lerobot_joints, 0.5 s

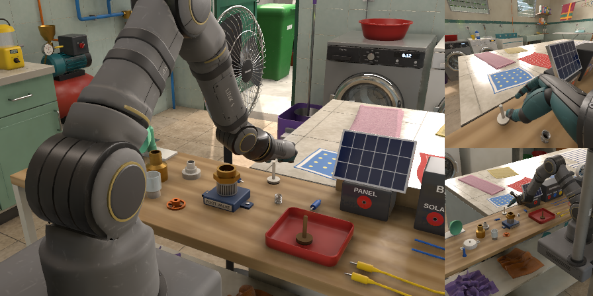R joints -6 41 -2 109 29 -28 44, 618 19 79, 60 40 -69, 56 -83 0, 16, tips 13 19 104, 13 59 106, 5 36 62. Torso joints 575. Base. Camera -226 -348 494, 79 48 -39, 51 -86 -2
{"j1.pos": -5.8, "j2.pos": 40.7, "j3.pos": -2.1, "j4.pos": 109.2, "j5.pos": 29.0, "j6.pos": -27.7, "j7.pos": 44.4, "grip.pos": 20, "thumb_x.pos": 12.5, "thumb_y.pos": 19.2, "thumb_z.pos": 104.5, "index_x.pos": 12.9, "index_y.pos": 59.4, "index_z.pos": 105.8, "middle_x.pos": 5.2, "middle_y.pos": 36.2, "middle_z.pos": 62.1, "t1.pos": 574.7, "forward.pos": 0.0, "left.pos": 0.0, "turn_left.pos": 0.0}

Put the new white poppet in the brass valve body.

{"j1.pos": -8.7, "j2.pos": 49.4, "j3.pos": -2.8, "j4.pos": 99.8, "j5.pos": 33.6, "j6.pos": -27.4, "j7.pos": 42.2, "grip.pos": 19, "thumb_x.pos": 12.5, "thumb_y.pos": 19.3, "thumb_z.pos": 104.5, "index_x.pos": 12.6, "index_y.pos": 59.9, "index_z.pos": 105.8, "middle_x.pos": 5.2, "middle_y.pos": 36.3, "middle_z.pos": 61.7, "t1.pos": 574.7, "forward.pos": 0.1, "left.pos": -0.2, "turn_left.pos": 0.0}
